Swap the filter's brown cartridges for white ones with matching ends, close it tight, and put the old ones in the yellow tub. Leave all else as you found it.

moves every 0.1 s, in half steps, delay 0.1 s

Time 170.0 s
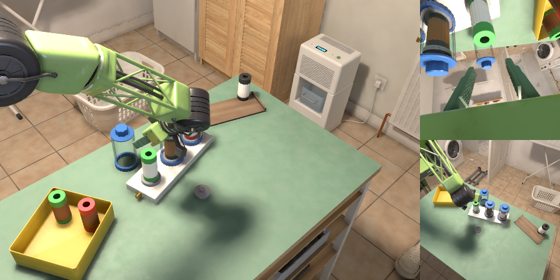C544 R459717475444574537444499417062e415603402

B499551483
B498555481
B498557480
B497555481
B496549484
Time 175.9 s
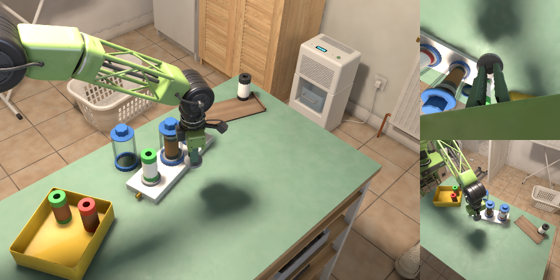C544 R491729466500600500525500403015e397608424

R397476518500494500500
R396482519499494502500
R402480516499494502500
R442488509
R481498502
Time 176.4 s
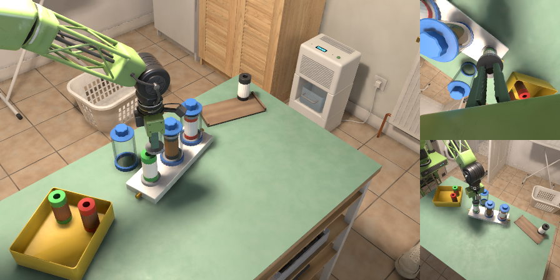C544 R464723471501600499531499405015e381594425

hold
hold
R496510498505500485500
R493524496511500470500
R490524497510500471500
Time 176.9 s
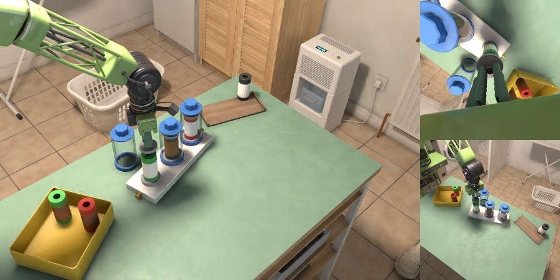C544 R463725471507600502530500405015e378591424

R497522501505500480500
R508516502503500490500
R513504505501500498500
R510506503497500510500
R502510501494500521500
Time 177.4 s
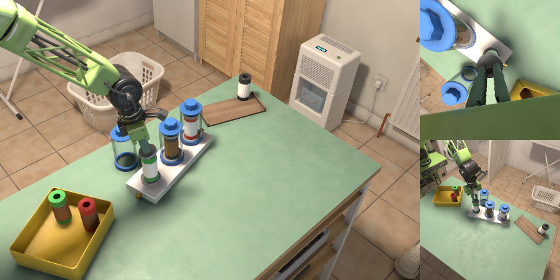C544 R464729471517598505530500405015e378591424

R498508499492500525500
R496506498492500525500
R497504501496500516500
hold
R498498499500500500500
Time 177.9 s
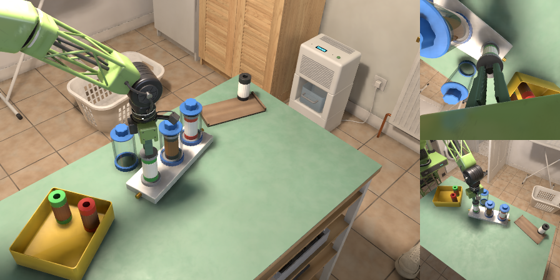C544 R464731471500600500530500405015e384597426

hold
hold
R500498500
R500498500500500500521
hold
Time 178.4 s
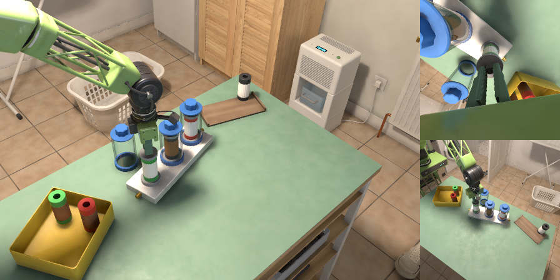C544 R464731471500600500530500405015e384597426

hold
hold
R500496500500500500514
R500472500
R500450500
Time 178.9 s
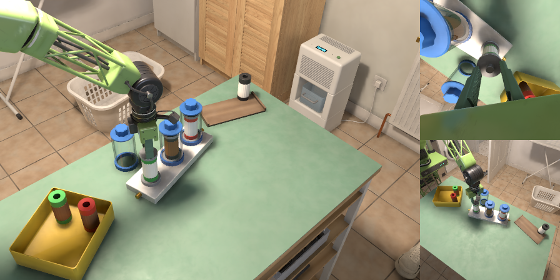C544 R463730471500600500530500405049e383596425

R500460500
R500488500
hold
R500500500
R495498506500498500508
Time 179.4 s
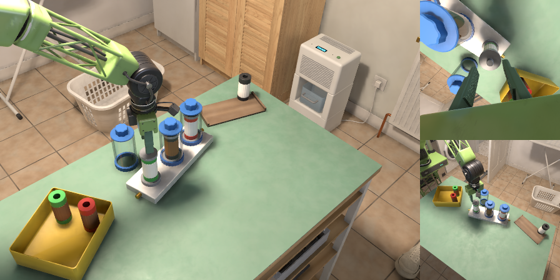C544 R464723471500600500530500405050e381594424

R468494533500494500500
R440486562500488500500
R426482577500486500500
R426486575500486500500
R433500567500488500500
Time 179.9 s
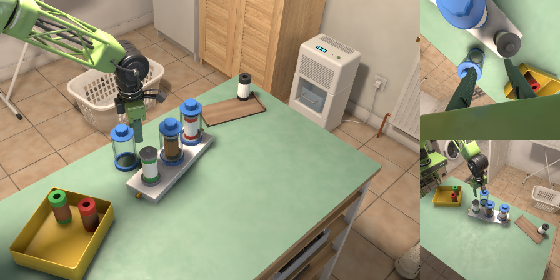C544 R450720485500600500539500408058e371590432

R444512557500490500500
R469512534499494502500
R488504510
hold
R500500500
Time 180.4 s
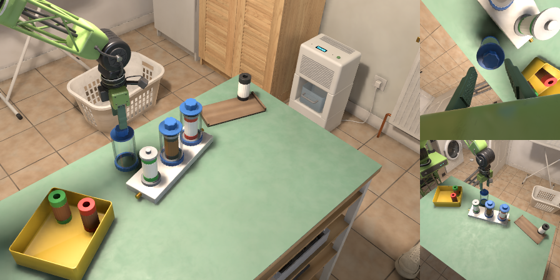C544 R441722494500600499544500410058e368590437

hold
hold
hold
R502502501
hold
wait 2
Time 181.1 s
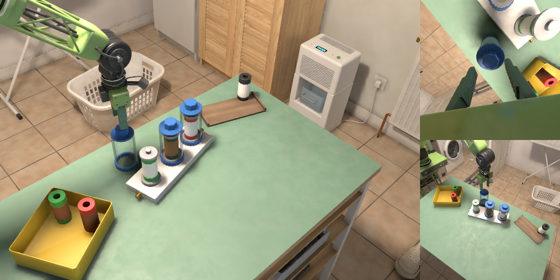C544 R441722494500600500544500410058e368590437

R498518499
R499538497
R501548498
R501542498501498498500
R500524500
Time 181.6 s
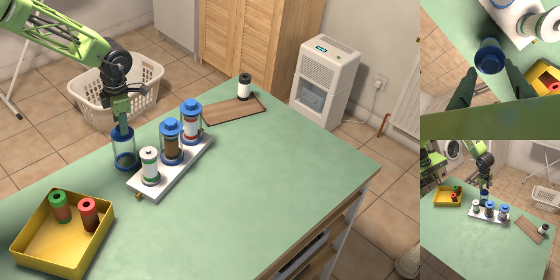C544 R441730494500600500545500410058e371594439

hold
R500500500
R500500500500500500460
R500500500500500500460
R500500500500500500460
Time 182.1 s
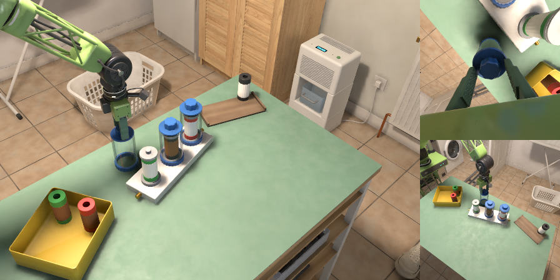C544 R441732494500600500545500411049e371594440

R500500500500500500460
R500500500500500500463
hold
hold
hold
R500458500500502500500
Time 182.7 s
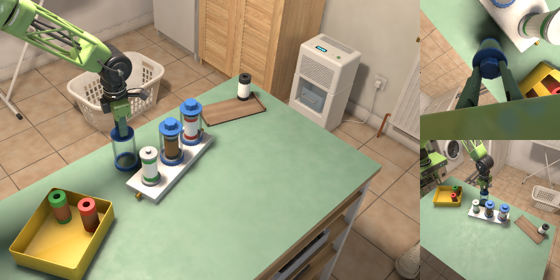C544 R441732494500600500545500411036e371594440

R500414500500504500500
R498392499500506500500
R500400500500506500500
R504402497500506500500
R507400490500506500500
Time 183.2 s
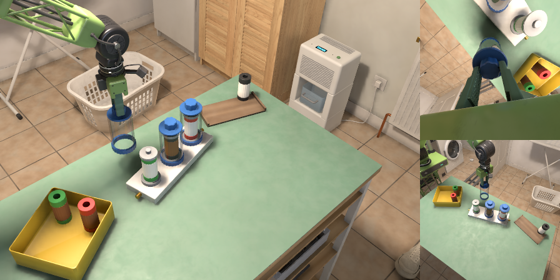C544 R441703493500600500540500408036e362584432

R522408480500506500500
R535420466500506500500
R549438451500506500500
R559458440500506500500
R569478434500506500500
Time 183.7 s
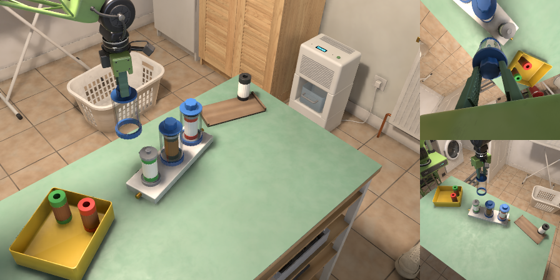C544 R452686483500600500535500406036e362580423

R567492433500506500500
R551522447500506500500
R534550468
R516570486500502500500
R504578497
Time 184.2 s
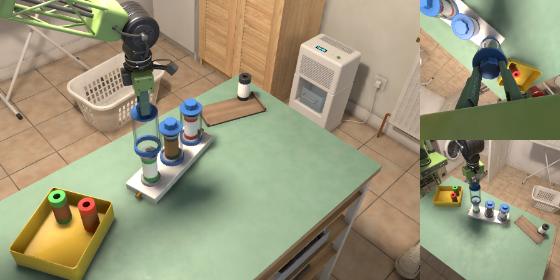C544 R464697471500600500531500405036e372585419

R500580500
R498578499
R500580500
R499574502
R500544500
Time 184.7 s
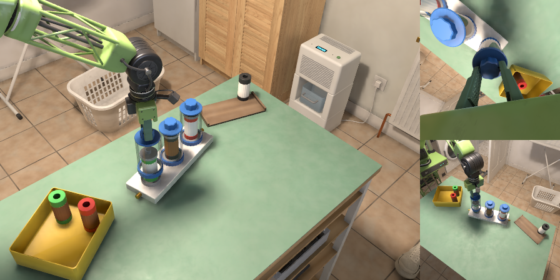C544 R464717471500600500531500405036e379592423

R498512499
hold
hold
hold
hold
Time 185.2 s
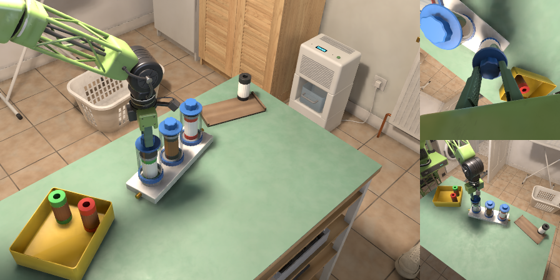C544 R464719471500600500531500405036e380592424

hold
R500496500
hold
hold
hold
R498512499499500497500
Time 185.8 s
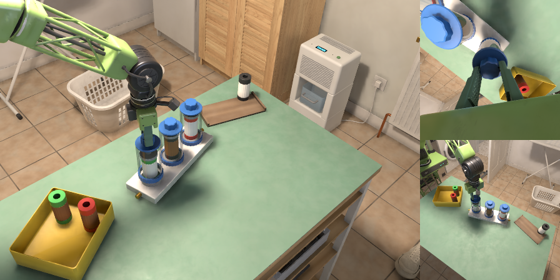C544 R464719471500600500531500405036e379592424

R498524499
R498518499
hold
R500500500
hold
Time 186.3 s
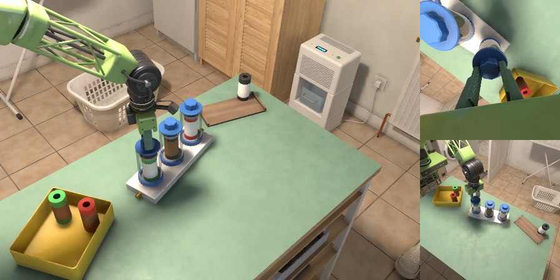C544 R463722471501600500531500405036e380593424

R500500500501506498500
R500500500501534498500
R500500500500564500500
R500500500500576500500
R500500500502578501500
